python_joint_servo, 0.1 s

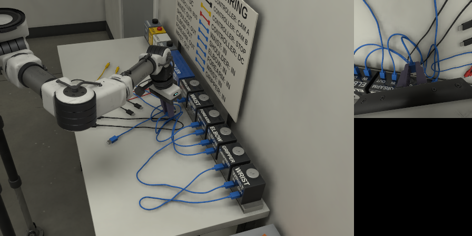R joints 71 94 -95 118 82 -77 25, 702 -92 876, 18 -2 -98, -40 91 -9, 15. Torso joints 634. Base. Camera 364 -1055 1696, 28 72 -64, 95 -31 6
arm.servo_j([1.231, 1.637, -1.660, 2.062, 1.435, -1.350, 0.435])
arm.gripper.move(0.015)
torso.move(0.634)
base.move(0.000, 0.000, 0.000)

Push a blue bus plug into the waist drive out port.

arm.servo_j([1.195, 1.609, -1.662, 2.016, 1.396, -1.331, 0.727])
arm.gripper.move(0.000)
